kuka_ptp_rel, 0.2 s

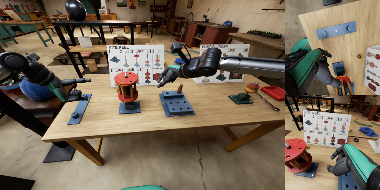R joints 126 64 -114 121 68 -44 90, 544 -129 976, 10 52 -85, 98 -17 1, 12, tips 16 28 125, 16 66 125, 6 43 74, -10 41 66, -21 40 60. L joints 60 65 -38 108 -89 83 -27, 537 223 953, 43 -79 -43, 19 -39 90, 65, tips 15 8 124, 15 -100 125, 6 -44 75, -10 -40 66, -21 -39 59. Torso joints 196. Base. Head -5 32. Camera 169 -8 1248, 73 -7 -68, -9 -100 2

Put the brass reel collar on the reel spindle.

R: PTP_REL {A1 0.02, A2 0.00, A3 0.01, A4 0.06, A5 -0.03, A6 -0.04, A7 0.05}
R: GRIP(11.4)
L: PTP_REL {A1 1.42, A2 -2.30, A3 -1.57, A4 -1.27, A5 -3.70, A6 0.50, A7 -4.10}
L: GRIP(45.2)
L: SET_thumb({thumb_x -0.5, thumb_y -8.6, thumb_z 0.3})
L: SET_index({index_x 0.0, index_y 8.2, index_z -0.2})
